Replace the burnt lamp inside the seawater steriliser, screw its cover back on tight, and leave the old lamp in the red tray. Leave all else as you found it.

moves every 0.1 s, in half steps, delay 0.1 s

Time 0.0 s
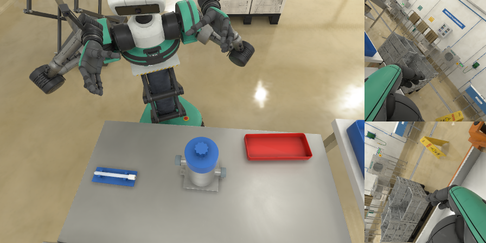C556 R438595355577500436441540430096t515488623i521606624m504606625r487607622l472604602e350636396 L512590380444510418418506556096t515512623i521394624m504394625r487393622l472396602e560660446

hold
R499492503 L499492503e491500494
R499476506e501482504 L499476506e478494486
R497458507497500499500e499466510 L497458507497500499500e468482485
R497446507e501456512 L497448507e463472484
R499444503e504454509 L498446504e463466484
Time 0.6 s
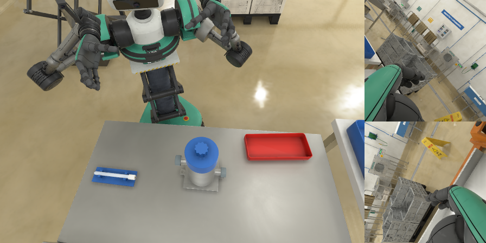C556 R438589356577499436441539429096t515488623i521606624m504606625r487607622l472604602e351632397 L512584381444509418418506556096t515512623i521394624m504394625r487393622l472396602e556658443

R500456500e501458512 L500456500e468470492
R501464497e499462513 L502464496e473474499
R501468497e497464514 L502466496e471476500
R501466497e499464513 L501464497e467476498
R501474497503500501500e497466514 L499474496503500501500e463484498
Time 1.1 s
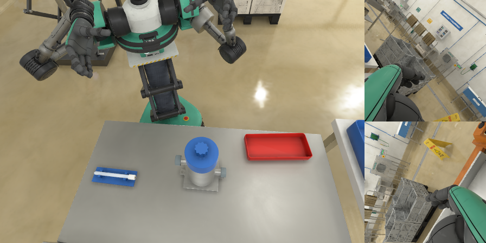C556 R438577355577499436441539429096t515488623i521606624m504606625r487607622l472604602e351621400 L512572380444510418418506556096t515512623i521394624m504394625r487393622l472396602e548650441

R502488496e496478512 L501490494e461498499
Le474506498
R501502497
L501500497
R500496500
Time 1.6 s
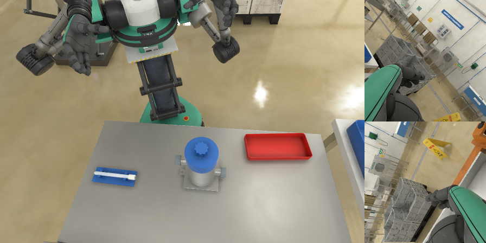C556 R438575355577500436441540430096t515488623i521606624m504606625r487607622l472604602e350616403 L512570380444511418418505557096t515512623i521394624m504394625r487393622l472396602e540649441

hold
B502502500
B507506500
B513511500
B519516500
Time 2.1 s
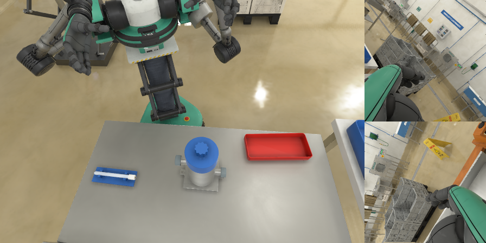C556 R439575354577499436441540430096t515488623i521606624m504606625r487607622l472604602e352616401 L514570379444510418418506556096t515512623i521394624m504394625r487393622l472396602e542649440

B525521500
B530525500
B534529500
B537531500
B539533499
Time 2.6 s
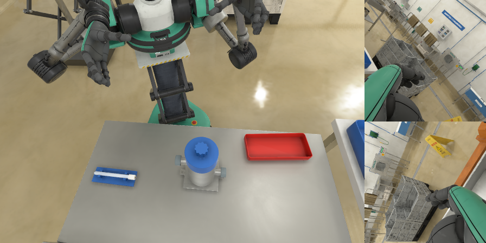C556 R456575342577500436441540430096t515488623i521606624m504606625r487607622l472604602e367616391 L531570367444510418418506556096t515512623i521394624m504394625r487393622l472396602e557649429

B540534499
B540534500
B539532500
B536531500
B533528500
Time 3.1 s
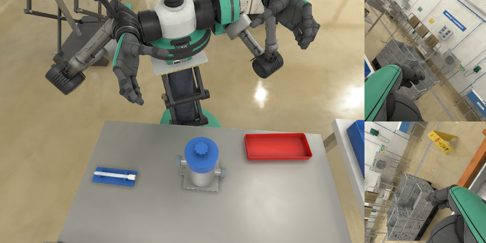C556 R480575326577500436441540430096t515488623i521606624m504606625r487607622l472604602e389616375 L554570351444510418418505557096t515512623i521394624m504394625r487393622l472396602e580649413

B529525500
B525521500
B519516500
B513510500
B506505500
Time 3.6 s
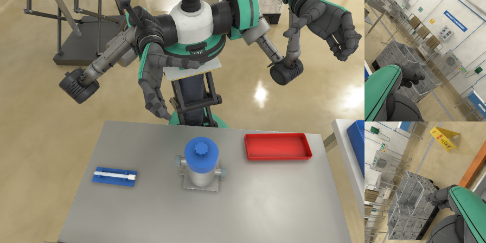C556 R495575316577500436441540430096t515488623i521606624m504606625r487607622l472604602e405616364 L569570340444510418418505557096t515512623i521394624m504394625r487393622l472396602e596649402

hold
hold
hold
hold
hold
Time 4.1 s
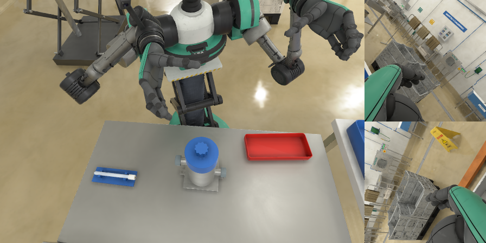C556 R494575316577500436441540430096t515488623i521606624m504606625r487607622l472604602e407616363 L569570341444510418418506557096t515512623i521394624m504394625r487393622l472396602e597649401

hold
hold
hold
hold
Li501500500r500513502l500503502
Li502500500m501500500r501546492l502524507
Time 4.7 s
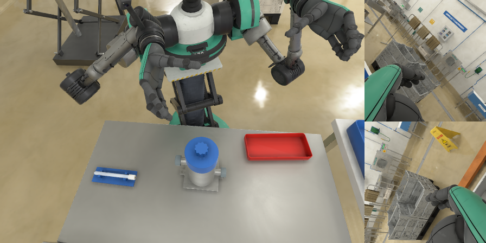C556 R495575316577500436441540430096t515488623i521606624m504606625r487607622l472604602e407616363 L569570340444510418418505557096t515512623i521394624m504394625r487393622l472396602e597649401

Lm502500500r502561468l506556494
Li502500500r502551450l507561465
Lr501521456l504539454
Lr501505475l502511464
Ll500500488
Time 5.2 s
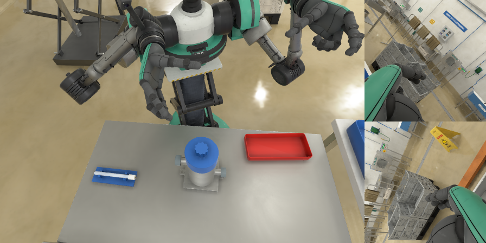C556 R495575316577500436441540430096t515488623i521606624m504606625r487607622l472604602e407616363 L569570340444510418418505557096t515512623i524395624m506394625r490460577l479462575e597649401

Lr501500496l501500498
Lr500500498l501500498
Ri501500500r500487501l500497502
Ri502500500m501500500r500460494l502476507 Lr500500499
Rm502500500r502439468l506444494
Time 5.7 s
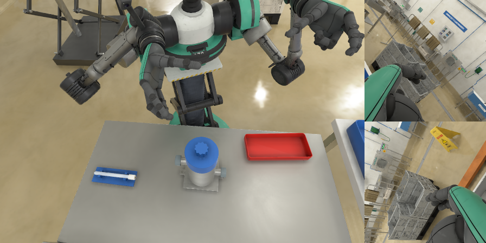C556 R495575316577500436441540430096t515488623i522605624m504606625r487599622l472603603e407616363 L569570340444510418418505557096t515512623i524395624m506394625r490460567l479462561e597649401

Ri502500500m502500500r503448451l507439465 Ll500499499
Rr502475452l504461454
Rr501495473l502489464
Rl500500488
R500500500t500501500i500497501m500499500l501501494
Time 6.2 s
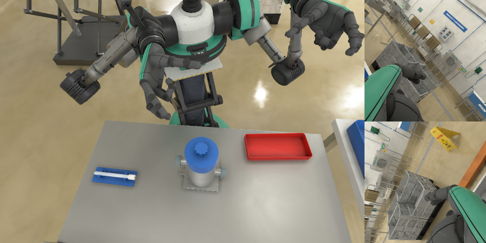C556 R495575316577500436441540430096t515488623i524605624m506606625r490540567l478538563e407616363 L569570340444510418418505557096t515512623i524395624m506394625r490460566l479461560e597649401

R502506499510502493500t500506501i500490501m500493500
R502514496524506486500t500511501i500486501m500488500
R504524492534510472500t500515501i500488500m500488500
R505534489540514459500t500513501i500490500m500488500
R505540489542518451500t500512500i500490500m500488500
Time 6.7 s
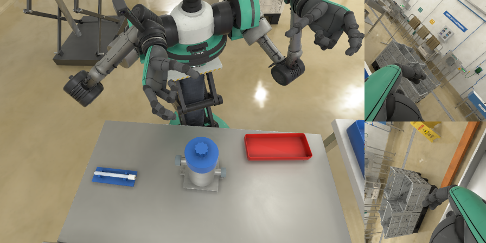C556 R495579314573501432445561443076t515501624i524591626m506594625r490540566l479539559e410617361 L569570340444510418418505557096t515512623i524395624m506394625r490460566l479461560e597649401

R506542491542522448500t500506500i500496500m500489500
R509544492541524449500t500504500i500496500m500495500e522514490
R507544493542526451500t500504500i500498500m500497500e513508494
R506544494541528449500t500506500i500496500m500498500r500500499e516516494
R506544494541530449500t500499500i500500499m500499500e508514497
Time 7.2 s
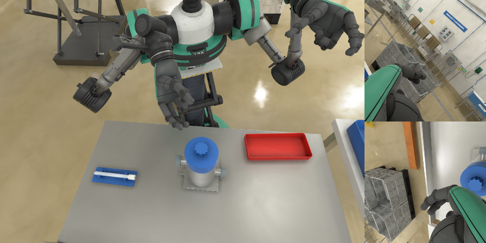C556 R496591311556499417476595483057t515511625i524582626m506583625r490540566l479539559e416621358 L569570340444510418418505557096t515512623i524395624m506394625r490460566l479461560e597649401

R508546494540532452500t500502500i500498500m500498500e508510497
R508546497541534454500t500499500i500501500m501500500
R509546499542534455500t500501500e512514497
R509544499542534455500e504510499
R507544500543536457500e509516499
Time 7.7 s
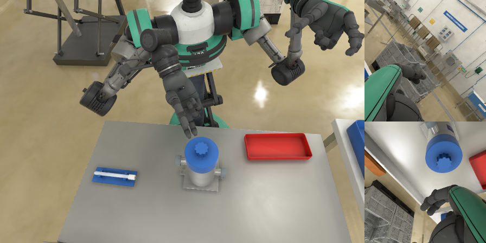C556 R497604310530514406521596521054t515512625i524582625m507581625r490540566l479539559e420626357 L569570340444510418418505557096t515512623i524395624m506394625r490460566l479461560e597649401

R508546502546538460500m499500500
R509544503545538463500
R511544505545538463500
R511542505546540465500e507514500
R511540505547542469500e501506502
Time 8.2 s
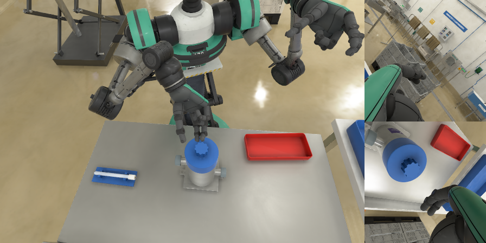C556 R499617311507547412563566540054t515512625i524582625m506581625r490540566l479539559e424632356 L569570340444510418418505557096t515512623i524395624m506394625r490460566l479461560e597649401

R509540506548542471500
R510538508548542471500
R513538508550544474500
R513536508549544477500
R513536508551544478500
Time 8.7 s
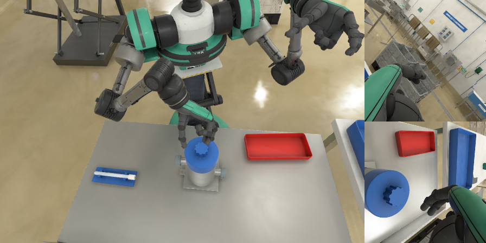C556 R502629314493581442591529530054t515512625i524582625m506581625r490540566l479539559e427636357 L569570340444510418418505557096t515512623i524395624m506394625r490460566l479461560e597649402

R512536507549544480500
R513532508550544481500
R510530508550542481500
R509526506542534484500
R506520506532526486500
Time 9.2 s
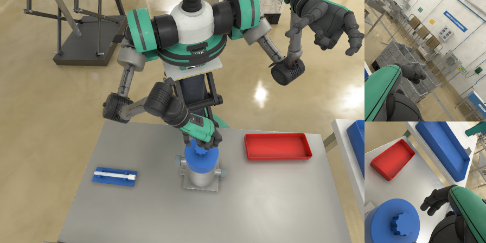C556 R505639318496599488600504498054t515512625i524582625m506581625r490540566l479539559e431642358 L569570340444510418418505557096t515512623i524395624m506394625r490460566l479461560e597649401

R503512505519516492500
hold
R500500500500502500500
hold
hold
R498510501
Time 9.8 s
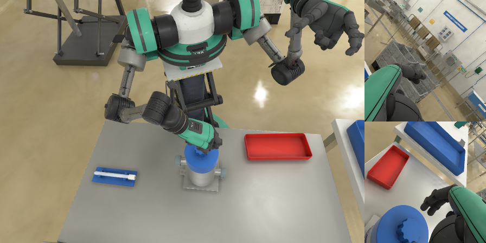C556 R506642319500600500599500488054t515512625i524582625m506581625r490540566l479539559e431645359 L569570340444510418418505557096t515512623i524395624m506394625r490460566l479461560e597649401

R499524503
R499534503
R498538501t500501500i500499500m500499500
R498538501t500506500i500493500m500493500
R498534501t500512500i500488500m500488500
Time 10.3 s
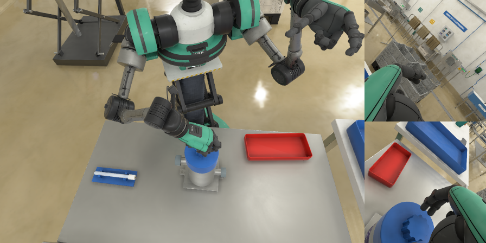C556 R505648319500600500599500488054t515512625i524582625m506581625r490540566l479539559e429649362 L569570340444510418418505557096t515512623i524395624m506394625r490460566l479461560e597649401

R498522501t500511500i500488500m500488500
Rt500510500i500495500m500496500
R498504501500500500500t501509498i499495499m500495498
Rt502527492i498487497m500487495r500500497l500500498
Rt505542482i497479493m500479491
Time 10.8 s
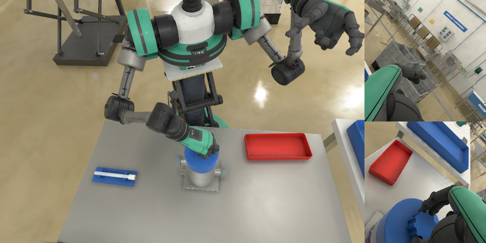C556 R506653319500600500599500488037t515521625i524573626m506573626r490540566l479539559e427651363 L569570340444510418418505557096t515512623i524395624m506394625r490460566l479461560e597649402

Rt505542481i497478493m500478491r500500497l501500497
Rt505544480i497475492m499475490r500500497
Rm499475491l501501497
Rr500500497
Rt504542481m501477491r500500497l500500498
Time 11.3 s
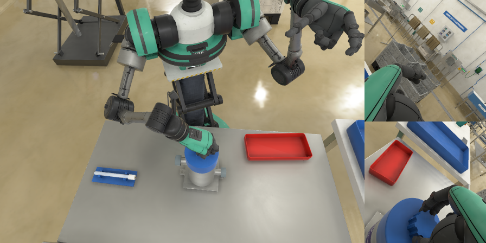C556 R505653319501600500599499488034t515523624i524572625m505572625r490540561l479540555e427651363 L569570340444510418418505557096t515512623i524395624m506394625r490460566l479461560e597649401

Rt504540483i498478493m500478491l500500498
R499502498500490500500t503538485i498479494m500479492r500501497l500500498
R498502501500476500500t503537485l500501498
R498502501501464502500t502537486m500480493
R498502501501456502500t500536486r500501499l500501499
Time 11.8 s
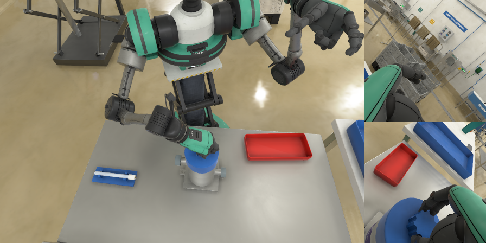C556 R505653319501600499600499499034t518523624i524572625m505572625r490541557l479540552e428650363 L569570340444510418418505557096t515512623i524395624m506394625r490460566l479461560e597649401

R499502503501446502500
R499502506499434503500t495536486i498479494m501483494r499502499l500501499e519464475
R499502506499422503500e514440467
R498502504501414502500t493537486e520426465
R498504504501404502500e536418467
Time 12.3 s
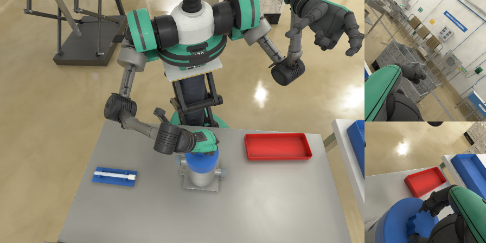C556 R506653319500600499585501553034t520522624i524572625m504571625r490543556l478542551e433642357 L569570340444510418418505557096t515512623i524395624m506394625r490460566l479461560e597649401

R499504503500396500500t496537486i498481495e551410469
R500504500501402502500t498529491i498487497m501486496e558416476
R503504501501412502500t499522494i498492498m501490497e555414485
R506504501501418502500t500514497i498496499m501493498e553402493
R504506502500420500500t500512498i499498500m501495499e556394501
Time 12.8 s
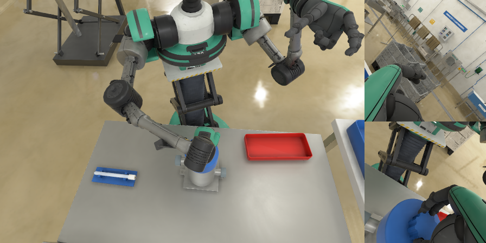C556 R505653319500600500515500599035t513520624i525569625m506571625r490543556l478542551e445619350 L569570340444510418418505557096t515512623i524395624m506394625r490460566l479461560e597649401

R503506501500420500500e558406512
R503504501501416502500t499519496i499495499m500494499e564418520
R503506501501406502500t500527493i498491498m500490498e563430523
R503504501500398500500t500530492i498489497m500489497
R502504503500392500500i498488497m500488496e517462515
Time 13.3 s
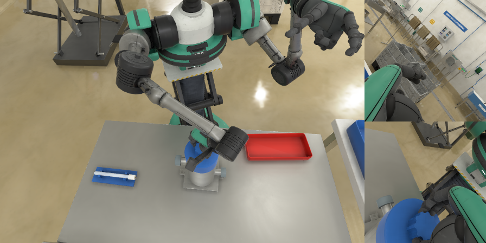C556 R505652319501600500440501580036t514520624i524570625m507571625r490543556l478542551e460595353 L569570340444510418418505557096t515512623i524395624m506394625r490460566l479461560e597649401

R502504503499390503500t500528492
R502504503499390503500t500527493m499488497
R503504505500392500500i498489498m499489497
R502504506500392500500e457462512
R502504506501390502500t500525493
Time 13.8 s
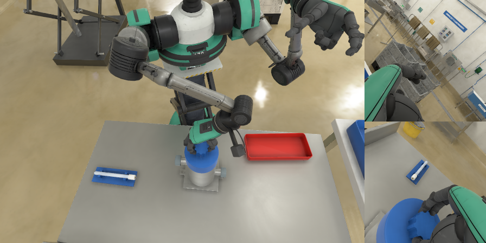C556 R506652318501600499400501494035t515521624i524571625m506572625r490543556l478542551e459585356 L569570340444510418418505557096t515512623i524395624m506394625r490460566l479461560e597649401

R501504504501390502500t499524494i498489497
R499504506500390500500t499523494m500489497
R500504507500392500500t499522494e415484516
R500504507500392500500
R499504506500390500500t499524494i499487497
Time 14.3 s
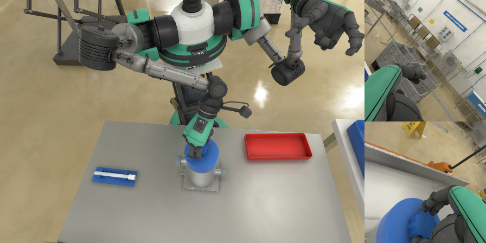C556 R506652318500600499452499412036t515521624i524572625m506572625r490543556l478542551e441579360 L569570340444510418418505557096t515512623i524395624m506394625r490460566l479461560e597649401

R499504506500390500500t499526493i499486497m500486497
R499504506500392500500t499527492m500486496
R499502506500406500500t500526493i498486497
R498502504500444500500t500524494i498487497
Rt501523494m500486496
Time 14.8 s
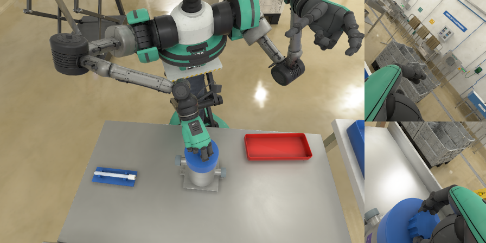C556 R506652319500600499540499408035t514522624i525571625m506573626r490543556l478542551e416585365 L569570340444510418418506557096t515512623i524395624m506394625r490460566l479461560e597649401

Rt501521494i498488497m500487496
Rt501520495i498489497m501488496
Rt501513497i498493498m500492498
R498502501t500503500i500498500m500498500
R498500501t500499500i500501500m499500500
R498498501t500499500m500501500
R498498501500504500500t500498500i500502500m500502500
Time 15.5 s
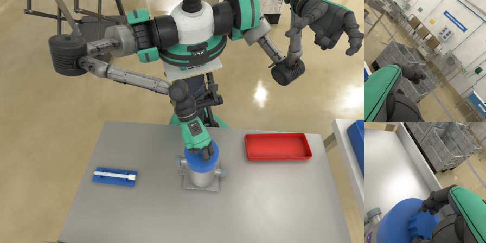C556 R506652319500600499543499410039t514520624i525573626m506575626r490543556l478542551e414586365 L569570340444510418418505557096t515512623i524395624m506394625r490460566l479461560e597649401

R498498501500518500500t500498500i500502500m500502500
R500498500500538500500t500493500i500507500m500506500r500499502l500499501
R500498500502568499500t501493500i499509500m500507500r501497503l501497503
R502498499502592499500i499506500m500504500r500498506l501498505e582468479
R502500499501600502500i499502500r500499504
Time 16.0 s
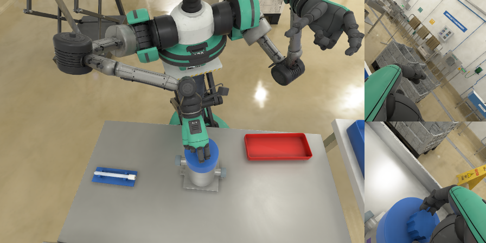C556 R505652319501600500506500400053t514514624i525582626m506582626r490541558l478540553e420584363 L569570340444510418418506557096t515512623i524395624m506394625r490460566l479461560e597649401

R502500499499602503500r500500503
R501500502499604503500i500499500r500500502l500501503
R500500500501604502500r500500502e595502485
R500500500501604502500i500499500r500500502
R500500500501604502500r500500502l500500501
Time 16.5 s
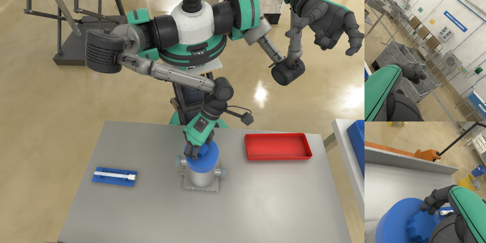C556 R505652319500600500416500446055t515512624i524582626m506582626r490540563l478540558e448581358 L569570340444510418418505557096t515512623i524395624m506394625r490460566l479461560e597649401

R503500501500602500500r500500502
R502500499500602500500r500500502l500499501
R500500500500602500500
R498500501502602499500e534526494
R497500499502602499500l501500501e527518497
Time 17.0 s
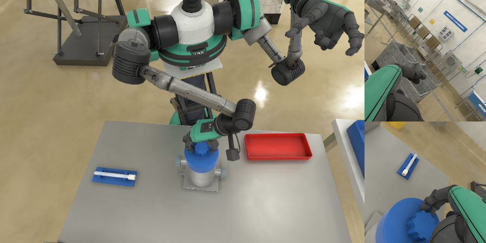C556 R506652319500600500407500538054t515512624i524581626m506582626r490540566l478539559e462589355 L569570340444510418418505557096t515512623i524395624m506394625r490460566l479461560e597649401

R499498498500602500500
R500500500500602500500
R498500501500602500500e473514492 Le500500500
R497500499500602500500
R497498499499602498500
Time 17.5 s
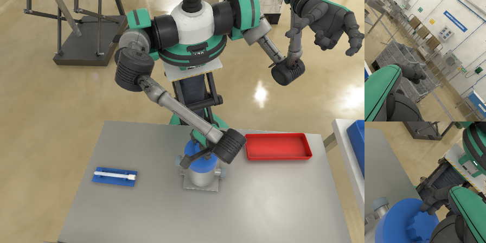C556 R506652319499600499468500595054t515512624i524581626m506582626r490540566l479539560e461593353 L569570340444510418418505557096t515512623i524395624m506394625r490460566l479461560e597649401

R497500502499602498500
R497498502501602497500e409480508
R499498503501602497500
R499500503499604498500e397480523
R499498503499604498500
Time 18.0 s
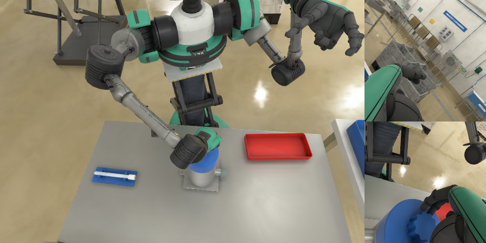C556 R506652319499600500559500581054t515512624i524581626m506582626r490540566l479539560e441590354 L569570340444510418418505557096t515512623i524395624m506394625r490460566l479461560e597649401

R499498503499594498500t500504500i500496500m501496500e408486535
R499500503498568497500t500510500i500490500m501490500
R499502503498542497500t500503500i500499500m500498499e456504517
R501504502t501515498i499493499m500493498r500500498l500500498
R500504500t500499500i500496500m500496500r499500500l500499500e490512499
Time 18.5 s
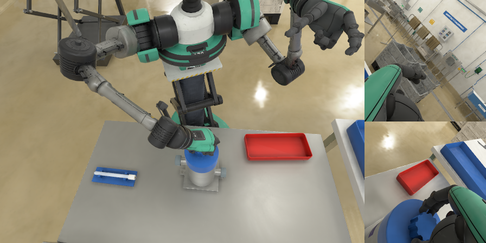C556 R505652319500600500596500529043t515518624i524576626m506576625r490540566l479539560e421587361 L569570340444510418418506557096t515512623i524395624m506394625r490460566l479461560e597649401

R500500500498500501500t500498500r500500501l500499500e496508498
R501500502500486500500t500504500i500499500m500499500r500500501l500500501e507508493
R500502500500446500500t502524495i499491498m499491497r500500498l500501498
R499502498498410501500t503536489i498485495m499485494r500500497l501500497
R501500497500394500500t501532490r500500497l501500497
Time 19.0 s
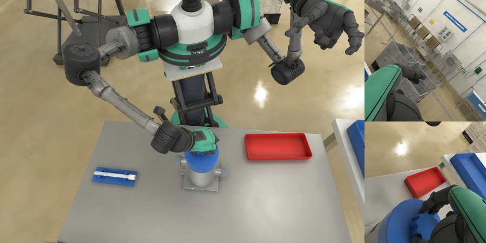C556 R505652319500600499585500552035t517522624i524571625m506573625r490540565l479539558e423590359 L569570341444510418418506557096t515512623i524395624m506394625r490460566l479461560e597649402

R503500498500390500500t500531489i498485496m500484494r500500497l501501497
R504500499500388500500t500534488i498482495m500481493r500500497l501501497e611514479
R504500499500388500500t499532489i498483496m500482494r500500497
R506500501501390502500t498529491i498484496m500484495r500500497l500500498
R506500501499390503500t497526492i499487497m500487496l500500498e581498506
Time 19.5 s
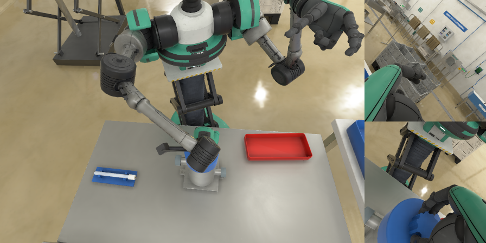C556 R505652318501600500501500600034t518522624i524570625m506572625r490540560l479540554e449596352 L569570340444510418418505557096t515512623i524395624m506394625r490460566l479461560e597649401

R504500502498390501500t496523494i499489498m501489497r500501497l500500498e565476512
R505500504500388500500t495519495i499491498m501491498l500501498e549466516
R505500504501388502500t495517496i499492498m500492498
R503502505499390503500t494515496i499493498m500493498r500501499
R503500505498390501500m500492498l500501499
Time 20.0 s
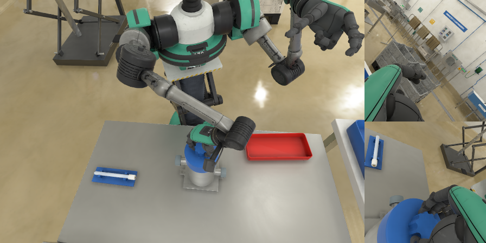C556 R505652318501600500416501554035t518521624i524570625m506572625r490541557l479541551e463591354 L569570340444510418418505557096t515512623i524395624m506394625r490460566l479461560e597649401

R503500505500388500500t494517496m500491498r499501499e471456514
R503500508500388500500t495522494i498491498m500489497r499501499
R501500509499388503500t496525493i498489498m499487496r499502499
R500500507501388502500
R498500508500390500500
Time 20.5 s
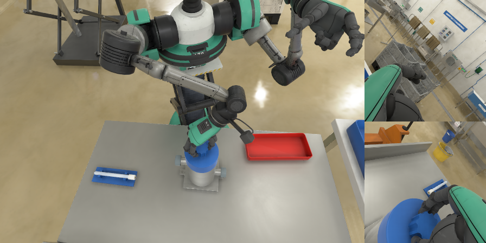C556 R506652318500600499410500457035t517522624i524570625m506573625r490543556l478542551e454581358 L569570340444510418418505557096t515512623i524395624m506394625r490460566l479461560e597649401

R497500509500390500500t496523493m500488496
R496500508500390500500
R496500508500390500500t496521494i498490497
R494500506500388500500
R493500504500388500500
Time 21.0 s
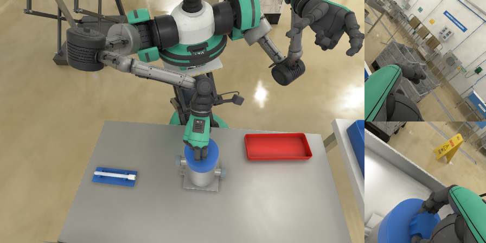C556 R506652318500600500489500401035t516522624i524570625m507573625r489543556l478542551e431580361 L569570340444510418418505557096t515512623i524395624m506394625r490460566l479461560e597649401

R493498504499404498500e416534525
R494498502499444498500t496522494i499489497e453518517
hold
hold
hold
